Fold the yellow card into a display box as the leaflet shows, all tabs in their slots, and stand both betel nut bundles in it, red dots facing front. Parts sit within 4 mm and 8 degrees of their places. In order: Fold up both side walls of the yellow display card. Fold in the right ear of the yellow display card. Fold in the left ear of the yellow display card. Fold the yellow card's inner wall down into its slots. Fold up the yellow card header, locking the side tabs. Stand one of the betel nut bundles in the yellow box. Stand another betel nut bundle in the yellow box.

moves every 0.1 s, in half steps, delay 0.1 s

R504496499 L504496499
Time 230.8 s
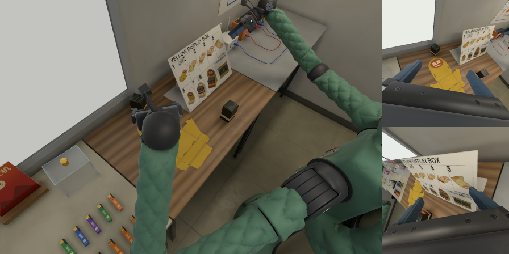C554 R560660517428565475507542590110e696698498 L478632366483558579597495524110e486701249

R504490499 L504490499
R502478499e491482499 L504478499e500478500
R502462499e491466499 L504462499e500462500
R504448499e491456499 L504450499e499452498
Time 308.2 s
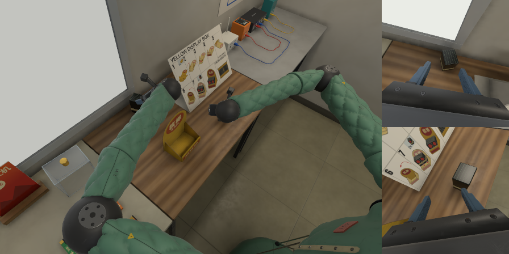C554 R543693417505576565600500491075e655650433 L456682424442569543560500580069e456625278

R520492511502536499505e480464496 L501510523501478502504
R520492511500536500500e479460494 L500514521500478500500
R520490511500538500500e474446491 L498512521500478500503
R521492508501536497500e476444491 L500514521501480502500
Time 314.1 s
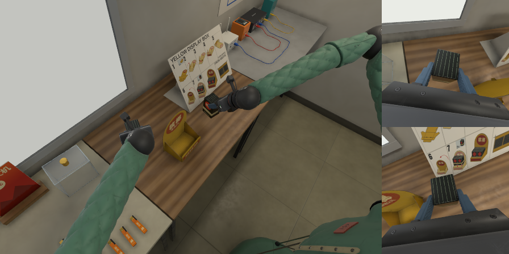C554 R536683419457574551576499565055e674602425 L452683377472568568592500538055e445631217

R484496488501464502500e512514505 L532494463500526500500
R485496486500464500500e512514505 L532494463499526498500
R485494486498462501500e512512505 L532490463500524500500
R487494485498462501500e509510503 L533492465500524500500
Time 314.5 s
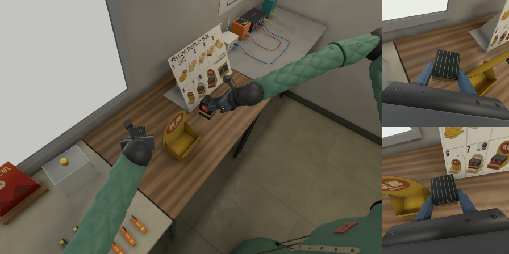C554 R532683416445574537555499584055e679604426 L459682369486568572598499520055e446632206

R487494485500464500500e503506503 L534492467500526500500
R487496485500464500500e499506503 L534494468500526500500
R487494485500464500500e496504501 L535492472500526500500
R487494485501462502500e494506502 L535494477500524500500
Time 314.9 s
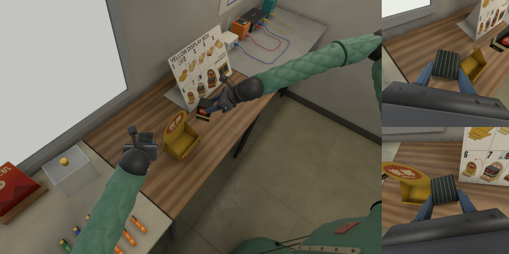C554 R528683413437575520529499596055e682604426 L466681361500568573600500501055e448633197

R486494483499462503500e490508503 L535492485500524500500
R489496485498464501500 L537494491500526500500
R489496485500464500500 L537494493500526500500
R489494485500462500500 L537496497500524500500
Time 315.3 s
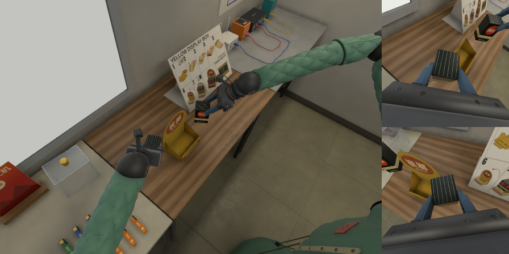C554 R525682410433575501502499600055e682605426 L473681358513568572598500482055e448634194

R488492483500462500500 L538496501499526498500
R491496484500462500500 L539496505499526498500
R491496484500462500500 L538496507500524500500e493498531
R491494484501464502500 L536494510500524500500
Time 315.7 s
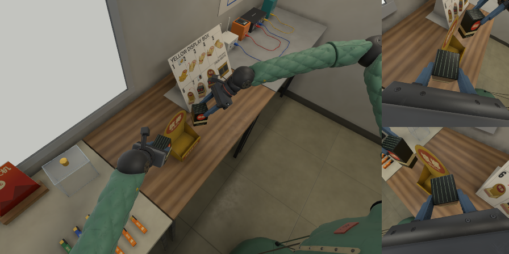C554 R522682407436575483473500596055e681614429 L481681359527568568593499464055e448636196

R491494484501464502500 L538494509500524500500
R493496483500464500500 L538498513500522500500
R491494484500462500500 L539498519500520500500
R491494486500462500500 L535496525500516500500
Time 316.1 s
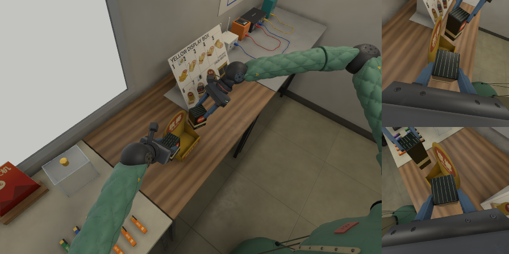C554 R519681403443575466447499585055e677625432 L489680362539569562585499448055e446636202

R493496485500464500500 L528498529500510500500
R493496483498464501500e451534503 L523498533
R490494482500462500500 L523498533e496494556
R485494479500470500500 L520498531e497492551
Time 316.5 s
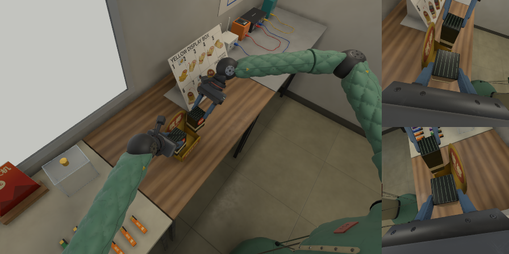C554 R517681400456575451425500567055e669632433 L494681369543569559582499442055e445635211

R480500475500486500500 L515498527e498498547
R478502475501494502500 L513498521e499498536
R482500483 L511496515e499498530
R490498488 L509496508e499504523
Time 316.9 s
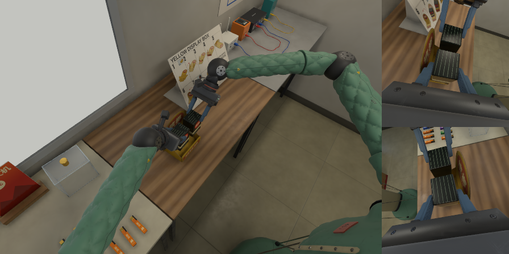C554 R512681395461575446418499558055e661634432 L497681374542568559582499442055e445633218

L505496503
hold
hold
hold
hold
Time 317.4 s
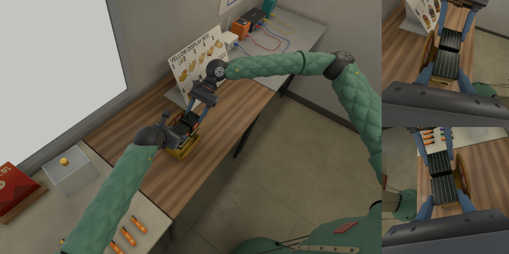C554 R511681394461575446419499558055e659634432 L497681375542569559582499443055e445633220

hold
R504496501 L504496501
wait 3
R499504496 L505504503500502500500
R496512493 L504512505
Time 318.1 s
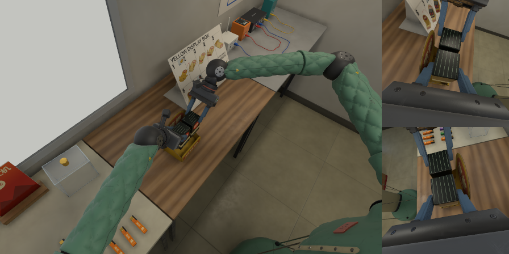C554 R511681394461575446419499558055e659634432 L497681375542569559582499442055e445633220

R497522497 L502522506
R500532500 L501532504
R501540502 L501540502
R501546502 L501544502
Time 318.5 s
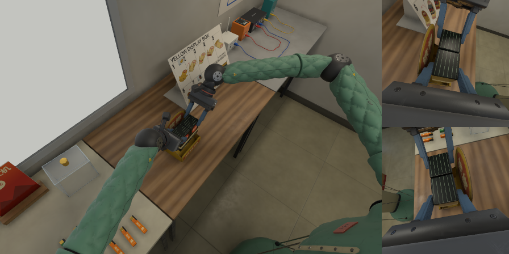C554 R510688394461575446419499558055e658637432 L497688377543569559581499442055e444635222

R499548503 L498548501
R499546503e483528499 L498548501e498524521
R501540502 L498542501e498520521
R501532502 L500532500e498516515
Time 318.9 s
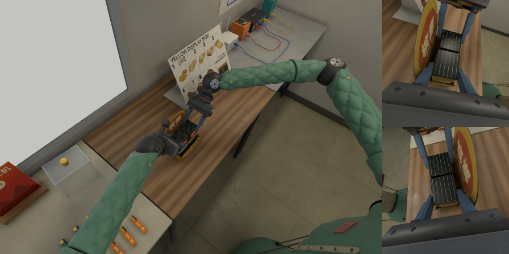C554 R509699395461575446419499558055e657642432 L496699377543569559581499442055e444639223

R503522501 L502520499
R504518501 L502514499
R503504501 L502504499
R502504499 L504504499
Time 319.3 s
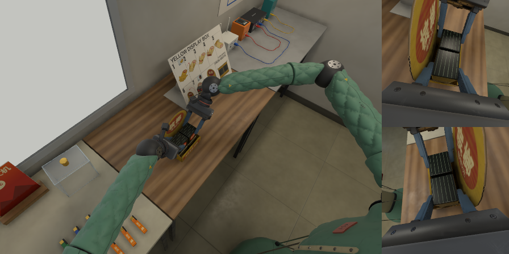C554 R509704395461575446419499558055e656645433 L496704377543568559581499442055e444641224

L502502499
hold
hold
R501502497500500500510 L502500499501500502510
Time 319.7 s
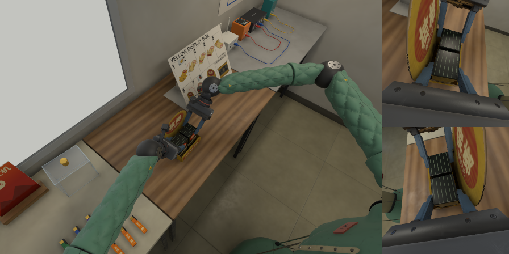C554 R509704395461574446419499558055e656646433 L496704377543568559581499442055e444642224

R501502497500500500505 L502500499501500502505
hold
hold
hold
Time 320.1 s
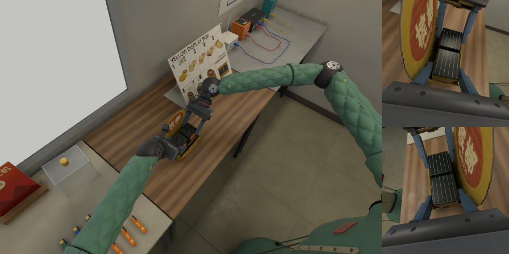C554 R509705395461574446419500558060e656647433 L496705377543568559581500442060e444642224

hold
R507486502 L503488495
R509474508 L497474490
R513456515 L490456482
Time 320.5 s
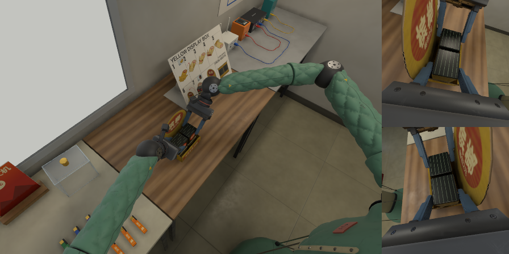C554 R509703395461574446419500558060e656646433 L495703377543568559581500442060e444642223

R522438523 L485440473
R534424527500500500504e517470501 L486426460500500500504
R545416524 L491420450
R555408521500500500519 L496414440500500500517
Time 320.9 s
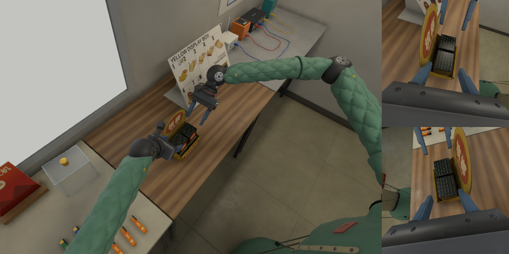C554 R514690400461575446419500558064e661640433 L492690370542568559581500442064e444639215

R561414515 L505418436
R560422511500498500529 L508426439498502501529e509486453
R556434506 L510438445e508488460
R545450503 L512454457e506494473
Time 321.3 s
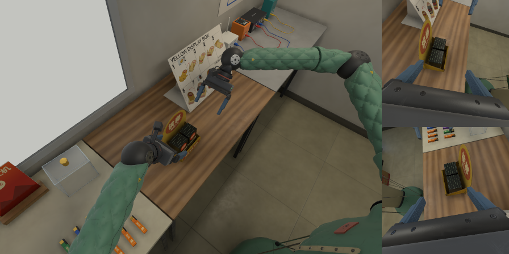C554 R527672403461575446418499558110e674633433 L492674356542569559581500442110e447635200

R530468503 L508470472499500498500e503498482
R517482501 L506482486
hold
hold
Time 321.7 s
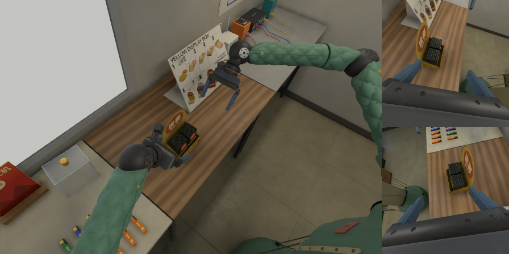C554 R532666404461575446418499558110e680630433 L494668351543569559581499442110e448634194

hold
hold
hold
hold
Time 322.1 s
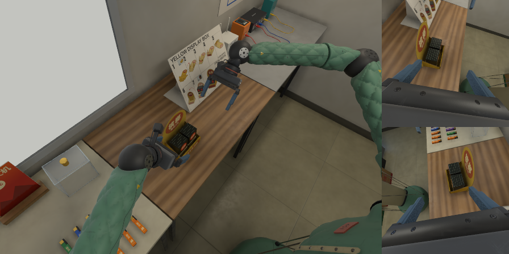C554 R532666404461575446418500558110e680630433 L494668351543569559581499442110e448634194

hold
hold
hold
hold
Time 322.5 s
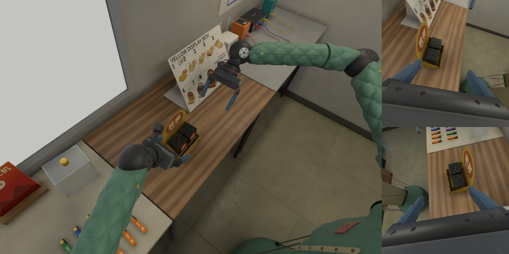C554 R532666404461575446418500558110e680630433 L494668351543569559581499442110e448634194

done
